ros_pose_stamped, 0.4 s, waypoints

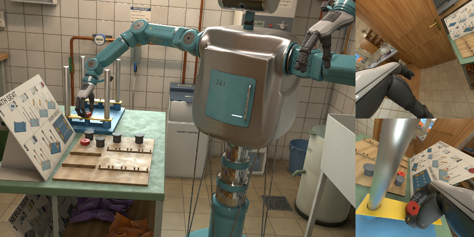R 331 -604 80, -3 13 -99, 97 24 0, 34, tips 12 22 124, 23 70 125, 4 71 125. L 355 360 474, 1 0 -100, -97 26 -1, 96, tips 15 12 123, 21 -106 124, 4 -106 125. Base. Camera 1266 641 610, -75 -58 -33, -63 77 8
right_pose: {position: {x: 0.3313, y: -0.6042, z: 0.0798}, orientation: {x: -0.613, y: -0.787, z: -0.043, w: 0.055}}
right_gripper: {position: 0.0335}
right_thumb: {thumb_x: 0.0125, thumb_y: 0.0221, thumb_z: 0.1240}
right_index: {index_x: 0.0231, index_y: 0.0703, index_z: 0.1255}
right_middle: {middle_x: 0.0038, middle_y: 0.0709, middle_z: 0.1245}
left_pose: {position: {x: 0.3546, y: 0.3601, z: 0.4741}, orientation: {x: -0.609, y: 0.793, z: -0.002, w: 0.002}}
left_gripper: {position: 0.0960}
left_thumb: {thumb_x: 0.0152, thumb_y: 0.0120, thumb_z: 0.1231}
left_index: {index_x: 0.0212, index_y: -0.1057, index_z: 0.1242}
left_middle: {middle_x: 0.0041, middle_y: -0.1062, middle_z: 0.1253}
base: {forward: 0.0000, left: 0.0000, turn_left: 0.000}

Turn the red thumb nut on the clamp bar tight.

right_pose: {position: {x: 0.3568, y: -0.6064, z: 0.1336}, orientation: {x: -0.615, y: -0.785, z: -0.043, w: 0.055}}
right_gripper: {position: 0.0484}
right_thumb: {thumb_x: 0.0143, thumb_y: 0.0142, thumb_z: 0.1240}
right_index: {index_x: 0.0221, index_y: 0.0786, index_z: 0.1255}
right_middle: {middle_x: 0.0038, middle_y: 0.0781, middle_z: 0.1256}
left_pose: {position: {x: 0.3540, y: 0.3601, z: 0.4741}, orientation: {x: -0.609, y: 0.793, z: 0.002, w: 0.001}}
